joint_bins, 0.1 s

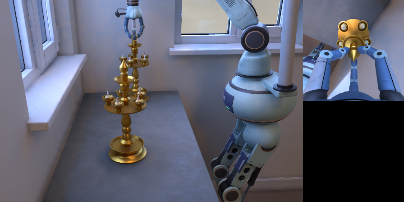R joints 22 29 72 2 73 68, 530 -214 349, -1 -1 -100, -1 -100 1, 25, tips 0 -20 146, 19 9 146, -17 12 146. Torso joints 308. Base. Camera 525 1345 648, -5 -92 -39, -100 5 -1

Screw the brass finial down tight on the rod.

128 128 127 128 128 148 17 128 128 128 128 128 128 128 128 128 128 128 128 128
